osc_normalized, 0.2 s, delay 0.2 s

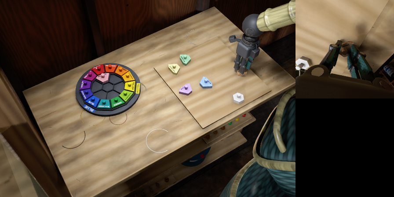R 573 -518 46, 0 0 -100, 0 -100 0, 28. Base. Camera 37 392 1188, 47 -34 -81, -63 -78 -4

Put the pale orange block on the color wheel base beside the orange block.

[-0.002, 0.003, -0.003, 0.000, 0.000, 0.000, 1.00, 0.000, 0.000, 0.000]
